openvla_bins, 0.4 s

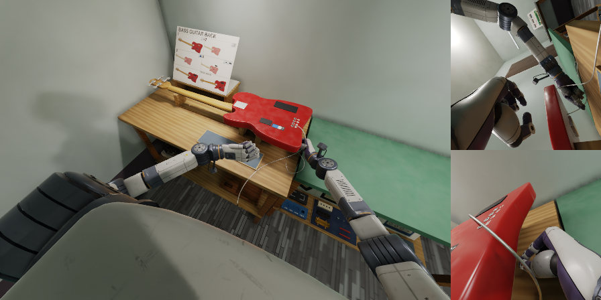R 333 -42 785, -73 -23 65, 62 -63 47, 0, tips 15 43 125, 17 51 126, 7 44 64, -10 41 57, -21 41 52. L 122 -17 627, 77 -46 44, -63 -43 65, 5, tips 17 -32 106, 18 -61 108, 7 -44 74, -10 -40 66, -22 -39 59. Base. Head 26 53. Camera 1441, 0 -60 -80

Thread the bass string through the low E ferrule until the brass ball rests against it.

156 153 123 104 152 111 0 128 128 128 128 128 128 128 128 127 127 129 128 128 129 127 128 128 128 128 128 128 15 128 128 128 128 128 128 128 128 128 128 128 128 128 128 128 128 128 128 128 128
